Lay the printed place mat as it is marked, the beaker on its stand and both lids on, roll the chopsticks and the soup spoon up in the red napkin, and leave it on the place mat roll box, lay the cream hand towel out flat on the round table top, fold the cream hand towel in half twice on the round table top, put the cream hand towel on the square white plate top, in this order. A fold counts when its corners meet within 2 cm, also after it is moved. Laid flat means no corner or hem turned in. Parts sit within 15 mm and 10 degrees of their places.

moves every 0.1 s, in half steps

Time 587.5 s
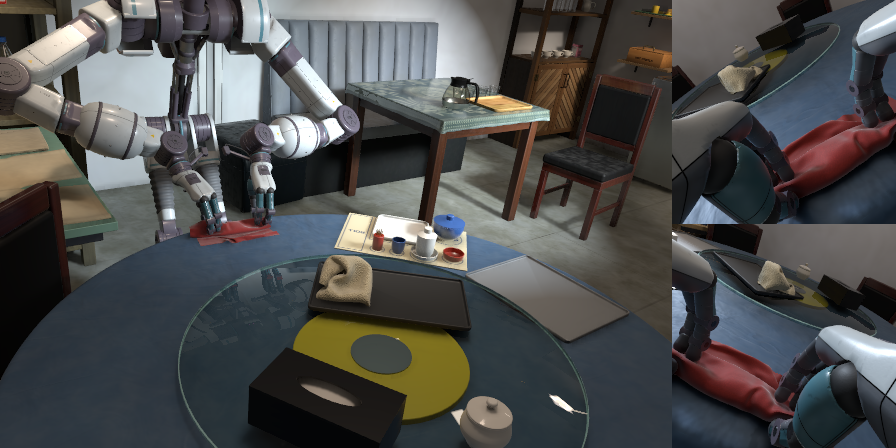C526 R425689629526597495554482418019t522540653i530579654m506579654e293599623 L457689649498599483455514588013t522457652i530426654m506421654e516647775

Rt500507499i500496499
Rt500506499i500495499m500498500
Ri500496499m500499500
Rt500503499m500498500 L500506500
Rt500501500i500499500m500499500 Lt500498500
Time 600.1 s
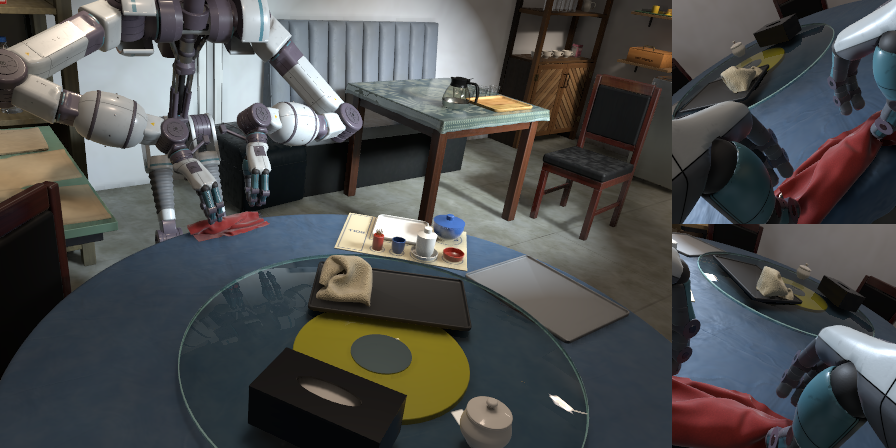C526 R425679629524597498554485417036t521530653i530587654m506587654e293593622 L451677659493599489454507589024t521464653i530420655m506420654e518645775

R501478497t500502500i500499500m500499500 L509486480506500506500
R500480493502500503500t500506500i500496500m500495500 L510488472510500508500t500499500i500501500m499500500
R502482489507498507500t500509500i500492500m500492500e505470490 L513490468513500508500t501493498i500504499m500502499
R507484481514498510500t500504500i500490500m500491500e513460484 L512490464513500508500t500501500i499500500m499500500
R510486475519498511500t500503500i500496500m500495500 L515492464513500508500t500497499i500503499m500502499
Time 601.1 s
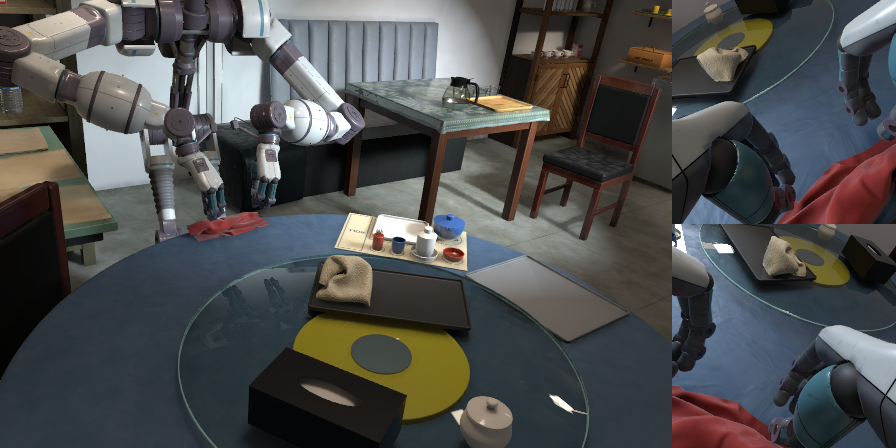C526 R428672620506597523557516420011t522542652i530573654m506575654e299578616 L457673644478597509455482587000t523450650i530431652m506427653e519640757

R503494486510498508500t500503499i500498500m500499500 L506496484505500504500
Rt500505499i500497500m500499500 L500498493
Rt500499501i500502501m500501500
Rm500501500 L500498500500500500500
R500500500
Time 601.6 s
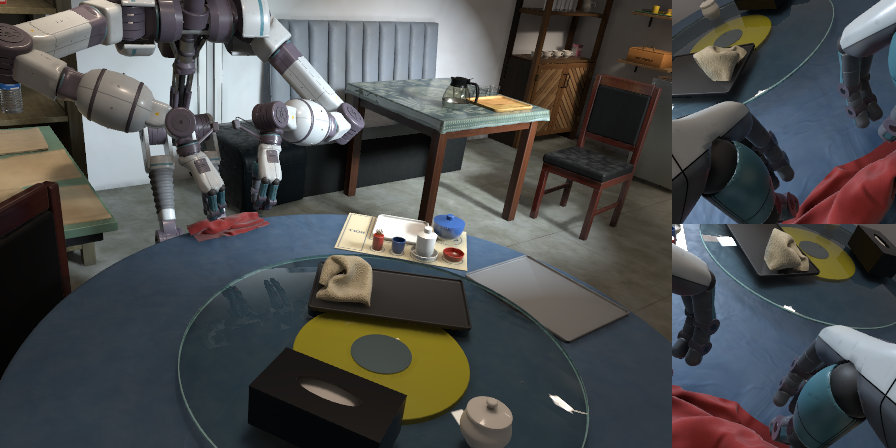C526 R428671619503596526557520421013t522541653i530575655m506576654e301576615 L457672642477597510455480587015t521459653i530424654m506424654e519640755

Ri500501500
Rt500497500i500503500m500502500 L500502500t500505500i500496500m500495500
R498500501503500501500t500493500i500506500m500506500 L499502503501498502500t500508500i500492500m500492500
R497502502t500491500i500509500m500509500 L498504504504498502500t500511500i500490500m500490500
R495504503504502502500t500489500i500511500m500511500 L494504506504498502500t500511500i500489500m500489500
R494506506505502504500t500489500i500511500m500511500 L492506505504498502500t500511500i500489500m500489500
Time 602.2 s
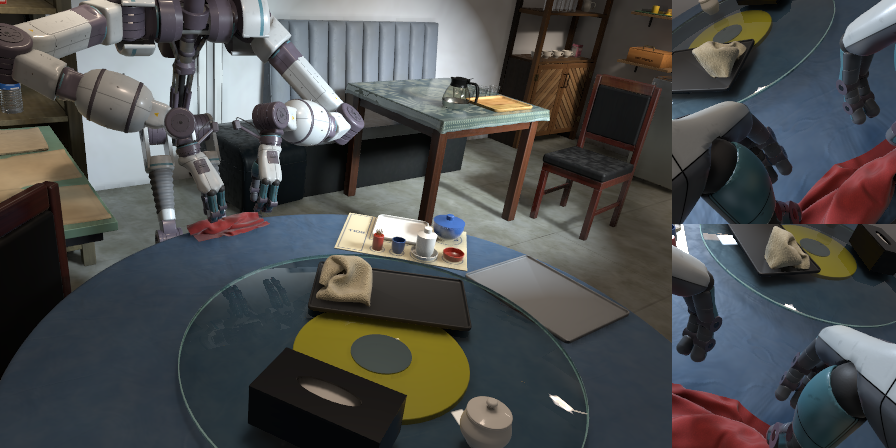C526 R427672620503596527557521421029t522533653i530583655m506583654e301576615 L457673643476596511455478586033t521469653i530415654m506415654e518640755

R493506507505502504500t500489500i500511500m500511500 L493506507505498504500t500511500i500489500m500489500
R493506507505502504500t500490500i500510500m500510500e503492498 L494506506507496503500t500509500i500492500
R492506505505502504500m500506500 L495506508507496503500
R492506505505500504500 L493506507505496504500
R491508508505500504500 L494506509505498504500
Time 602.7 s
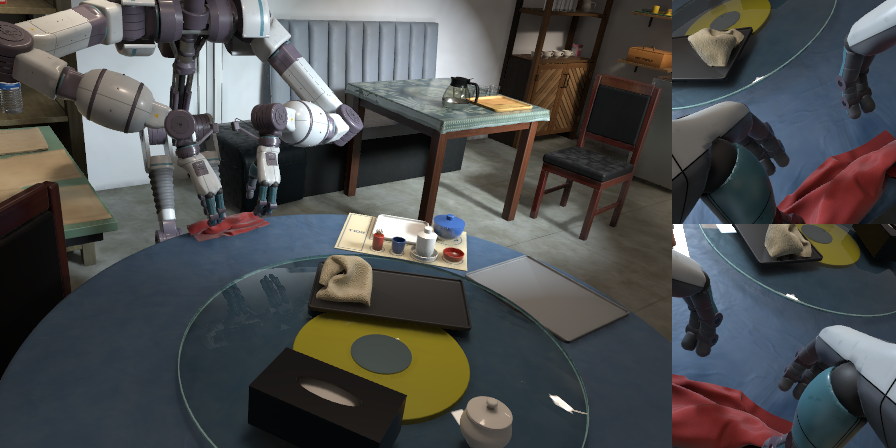C526 R425673622500595532555527421058t521519653i530598655m506598654e302575615 L455674645472595515453473584059t521482653i530402654m506402654e517641754

R493508507505502504500 L491506508505498504500
R493506507505502504500 L493506507507496503500
R492506505506502506500 L493508507507496503500
R492506505506502506500 L493506507505496504500
R493506507505502504500 L493506507505496504500
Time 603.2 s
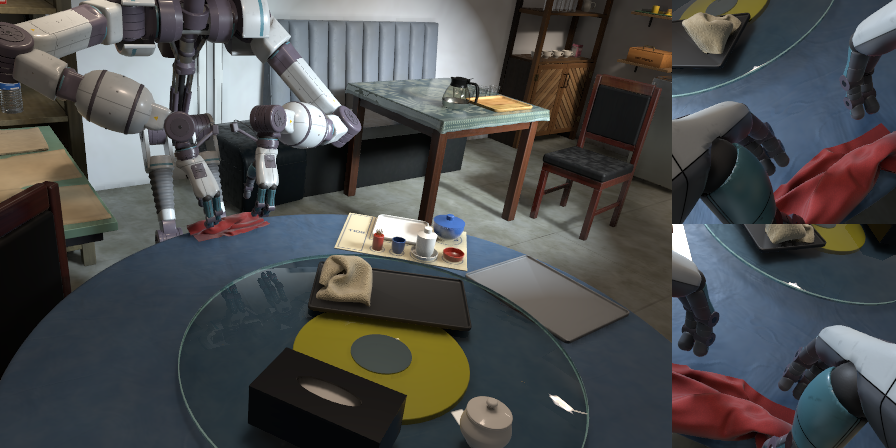C526 R423675623497593536553532421059t521518653i530598655m506598654e302575615 L453676647469593519452468581060t521482653i530402654m506402654e516643754

R491506508505500504500 L493506507505498504500
R491506508505500504500 L493506507507498503500
R493508507505502504500 L494506509507496503500
R494510506505502504500 L495508508505496504500
R494512506 L496512505
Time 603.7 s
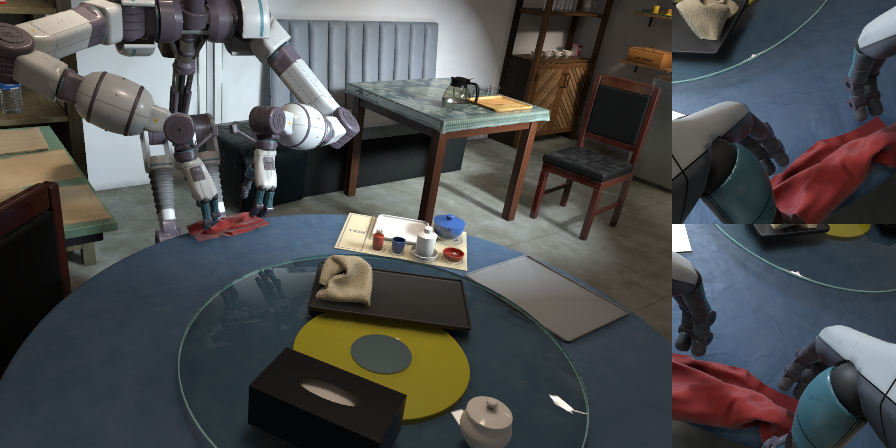C526 R421677626494591541551538422059t521518653i530598655m506598654e302576615 L451677649465591522450462578060t521482653i530402654m506402654e515644754

R496516505 L496516505503500501500
R496520505501500502500 L496520505
R497520502 L498522504
R498520504 L498522504e501502509
R499516503 L498516504
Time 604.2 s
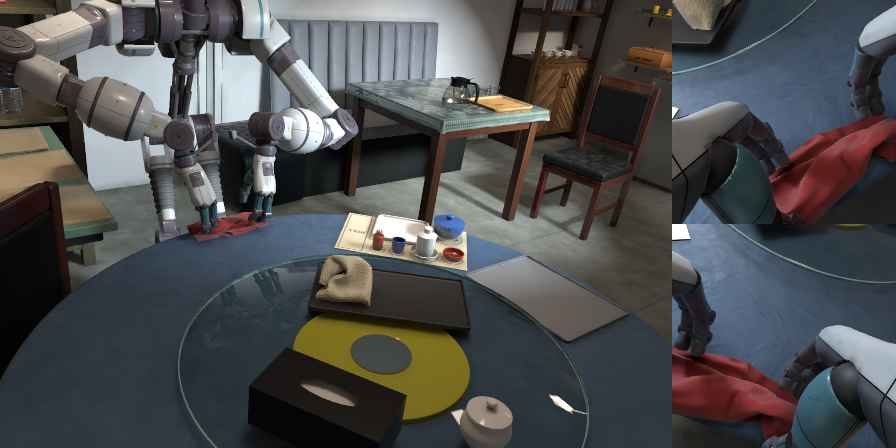C526 R420681627493591542550539423059t521518653i530598655m506598654e303578615 L450682650465591524450461577060t521482653i530402654m506402654e514645755

R499512503 L499510503
R500506500 L498506501
L500504500
hold
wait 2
R500502500 L500502500
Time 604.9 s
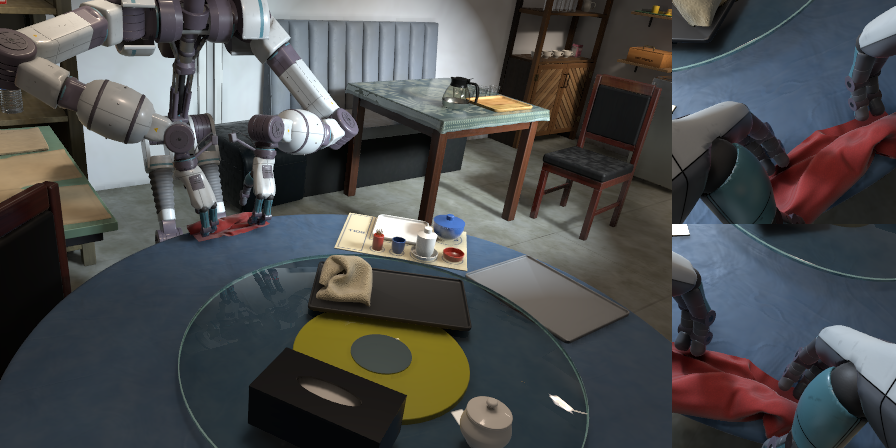C526 R420683627493591542550539423059t521518653i530598655m506598654e303579615 L450684651465591524450461577060t521482653i530402654m506402654e514646756

R498504501 L498504501
R498506501e502498499 L498506501
R498506501e502498499 L498506501
R501506502e502500499 L499508503
R499508503e500504500 L499508503
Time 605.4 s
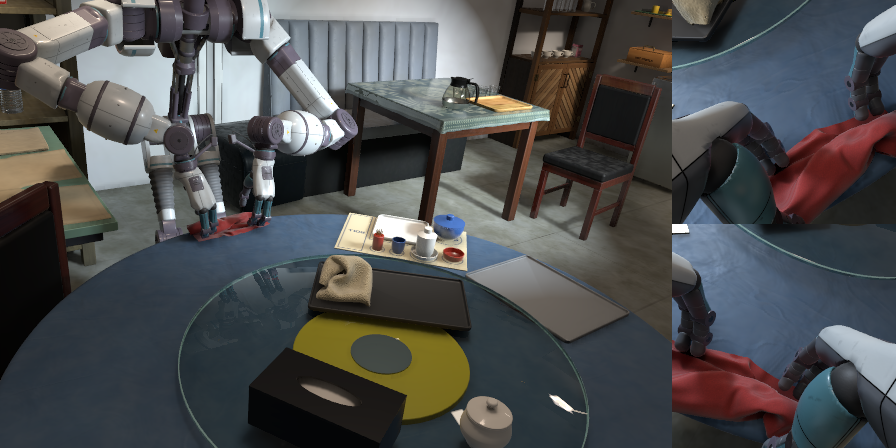C526 R420684627493591542550539423059t521518653i530598655m506598654e303579615 L450685651465591523450461577060t521482653i530402654m506402654e514646757

R499508503e500504500 L499508503
R498508501e500502500 L498506501
R498506501 L498506501
R498506501 L498504501
hold
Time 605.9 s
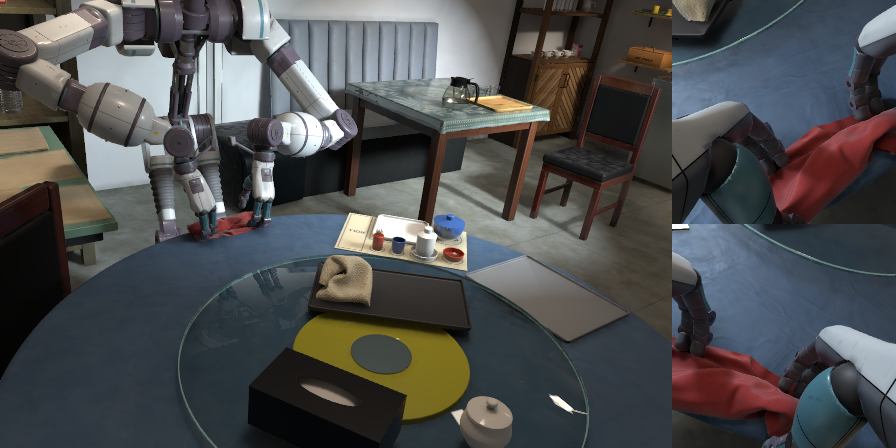C526 R419686628493591542550539423059t521518653i530598655m506598654e304580615 L450687651465591524450461577060t521482653i530402654m506402654e513647757

L500502500
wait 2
Lm500499501
hold
Lm499498501
R500502500 L500504500
R502502499 L502506499
R502504496m500501501 L504506495
R505504492 L508506490
